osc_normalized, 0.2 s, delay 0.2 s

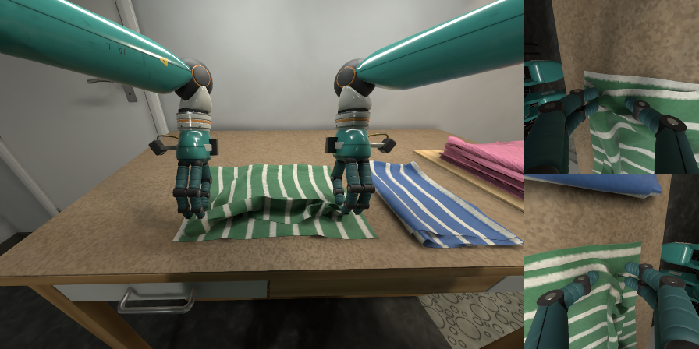R 476 -173 828, -38 0 -92, -92 0 38, 36, tips 0 -27 146, 12 26 146, -12 26 147. L 465 126 829, -38 0 -92, 92 -1 -38, 36, tips 0 27 146, 12 -26 146, -12 -26 147. Base. Head 0 32. Camera 198 0 1067, 85 0 -52, 0 -100 0

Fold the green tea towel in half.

[0.033, -0.007, -0.003, 0.000, 0.000, 0.000, 0.42, 0.000, 0.000, 0.000, 0.000, 0.000, 0.000, 0.000, 0.000, 0.000, 0.046, 0.010, -0.002, 0.000, 0.000, 0.000, 0.42, 0.000, 0.000, 0.000, 0.000, 0.000, 0.000, 0.000, 0.000, 0.000, 0.000, 0.000, 0.000, 0.000, 0.000]
